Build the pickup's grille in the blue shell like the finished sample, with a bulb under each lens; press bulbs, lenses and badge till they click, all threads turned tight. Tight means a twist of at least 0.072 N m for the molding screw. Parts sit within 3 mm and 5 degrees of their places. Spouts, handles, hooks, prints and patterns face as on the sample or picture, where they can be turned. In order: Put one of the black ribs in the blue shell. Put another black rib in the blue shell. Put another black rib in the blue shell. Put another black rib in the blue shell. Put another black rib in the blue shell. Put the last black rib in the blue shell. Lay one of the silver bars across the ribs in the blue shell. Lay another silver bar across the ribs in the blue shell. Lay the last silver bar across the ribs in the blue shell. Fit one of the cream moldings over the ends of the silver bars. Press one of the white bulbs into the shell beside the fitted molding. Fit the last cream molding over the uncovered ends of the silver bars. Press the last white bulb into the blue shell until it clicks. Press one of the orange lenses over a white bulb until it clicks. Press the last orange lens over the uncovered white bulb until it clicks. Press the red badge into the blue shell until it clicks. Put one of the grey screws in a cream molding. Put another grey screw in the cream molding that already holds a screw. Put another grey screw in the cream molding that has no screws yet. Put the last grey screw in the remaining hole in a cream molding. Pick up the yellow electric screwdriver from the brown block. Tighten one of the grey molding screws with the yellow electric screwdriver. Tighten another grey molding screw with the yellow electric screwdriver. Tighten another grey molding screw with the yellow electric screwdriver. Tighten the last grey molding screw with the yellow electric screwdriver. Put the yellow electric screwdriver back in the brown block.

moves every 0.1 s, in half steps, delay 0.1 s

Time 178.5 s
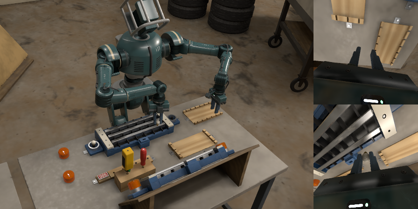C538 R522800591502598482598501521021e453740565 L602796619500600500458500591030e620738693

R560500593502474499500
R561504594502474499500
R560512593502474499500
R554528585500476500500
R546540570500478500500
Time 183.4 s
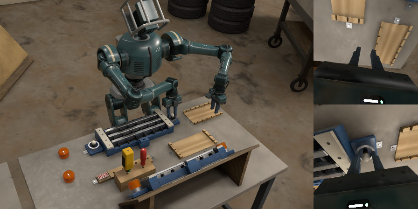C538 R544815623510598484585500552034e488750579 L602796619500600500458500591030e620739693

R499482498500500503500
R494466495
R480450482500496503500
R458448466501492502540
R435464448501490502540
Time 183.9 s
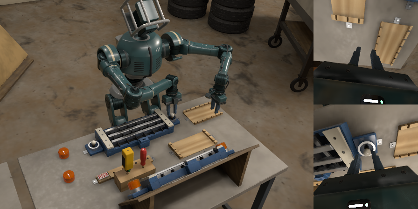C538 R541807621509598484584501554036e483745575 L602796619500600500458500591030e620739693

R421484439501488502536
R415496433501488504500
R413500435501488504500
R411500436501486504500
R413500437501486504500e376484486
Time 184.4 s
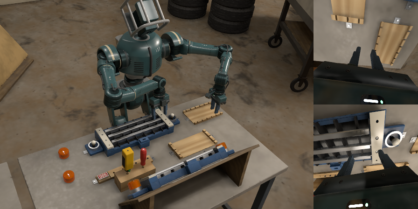C538 R519804605508599486578502563077e454742565 L602796619500600500458500591030e620739693

R411500438501488504500e372484497
R411500438501488504500e370486508
R409500440501488504500
R408500441502488503500
R406500442502488503500
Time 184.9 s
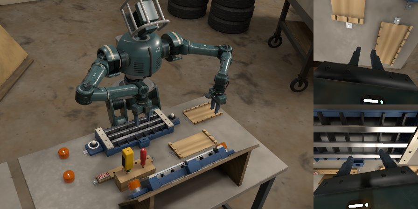C538 R498803590507599488571503571077e426739567 L602796619500600500458500591030e620739693

R407500444501488504500
R406500445501486504500
R406500445501486504500
R404498446502488503500
R404498449502488503500
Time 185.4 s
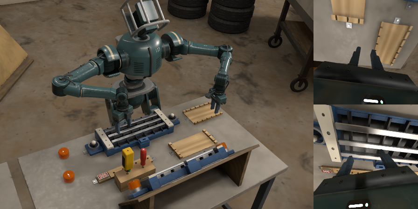C538 R473803576505599491562504579077e396739583 L602796619500600500458500591030e620739693

R402500450501486504500
R403500452501486504500
R402500453504488505500
R402500453504488505500
R401500456502486503500
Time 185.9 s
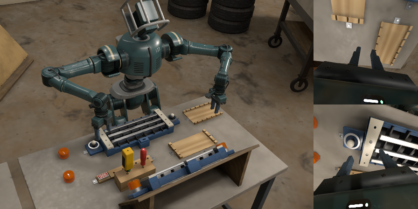C538 R447803563503600494552503585077e380739602 L602796619500600500458500591030e620739693

R401500456502486503500
R401500458502486503500
R399500460502486503500
R399502460501488504500
R401510463501488504500
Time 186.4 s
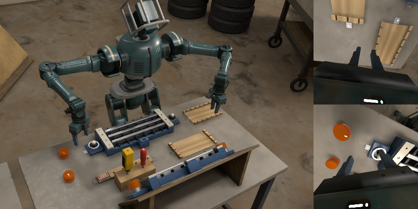C538 R417803551501600498540501591077e373738613 L602796619500600500458500591030e620739693

R412522467502488503500
R430530474502490503500
R461532487501494502500
R488526497501496502500
R500514500
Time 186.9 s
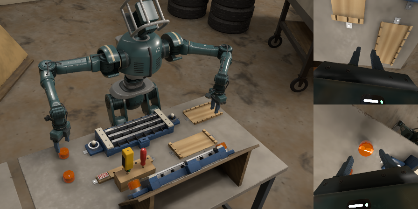C538 R399809546500600500533500594077e373738613 L602796619500600500458500591030e620739693

hold
R502502499
hold
R500500500
hold
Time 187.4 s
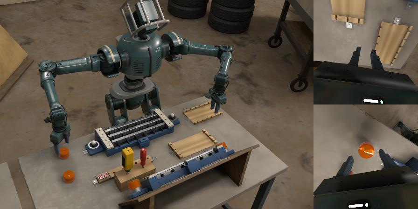C538 R399811546499600500532500595077e374738613 L602796619500600500458500591030e620739693

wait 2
R500510500
R500524500
R501536502
R501540502500500500487
R500534503
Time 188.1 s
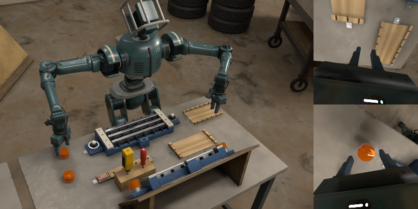C538 R400816546499600500532500595076e374738612 L602796619500600500458500591030e620739693

R501522502
R501510502
hold
hold
R500500500500500500460
R500500500500500500460
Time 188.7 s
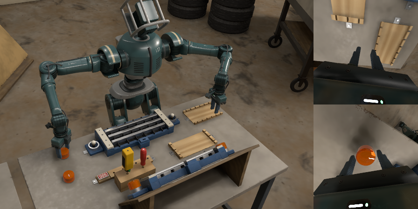C538 R400820546499600500532500595064e375738610 L602796619500600500458500591030e620739693

R500500500500500500460
R500500500500500500490
R500500500500500500490
R500500500500500500490
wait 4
R500488500
R502470499500498500500
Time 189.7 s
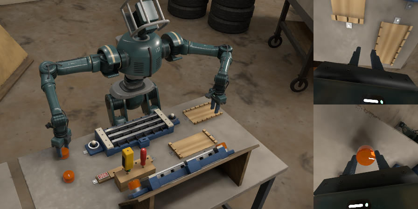C538 R400820546499600500532500595052e375738610 L602796619500600500458500591030e620739693

R510444503499492498500
R524426510500486500500
R547424520500482500500
R569434527500480500500
R583452533501478502500
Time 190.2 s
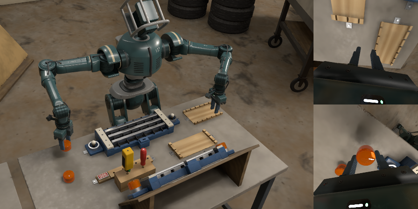C538 R405806548499600500524501597052e373737614 L602796619500600500458500591030e620739693

R594470538503478500500e505508479
R598486540502480499500e513510471
R596498537500480500500
R577524531500482500500
R552546521502486499500
